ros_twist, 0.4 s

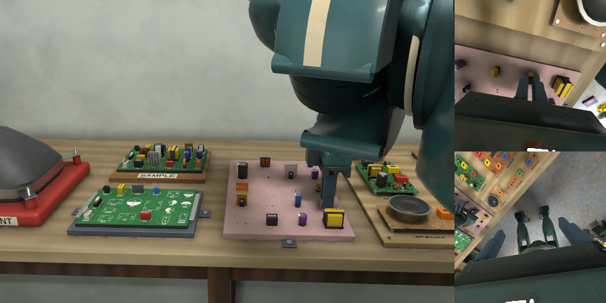R 352 -27 372, 0 0 -100, 0 -100 0, 110. L 371 327 14, 0 0 -100, -86 -51 0, 9. Base. Camera -282 120 372, 78 52 -36, 55 -83 0

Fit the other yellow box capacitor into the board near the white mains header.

right_twist: {linear: {x: 0.000, y: 0.000, z: 0.000}, angular: {x: 0.00, y: 0.00, z: 0.00}}
right_gripper: {position: 0.110}
left_twist: {linear: {x: -0.020, y: 0.025, z: 0.069}, angular: {x: 0.00, y: 0.00, z: 0.00}}
left_gripper: {position: 0.007}
cmd_vel: {linear: {x: 0.000, y: 0.000}, angular: {z: 0.000}}
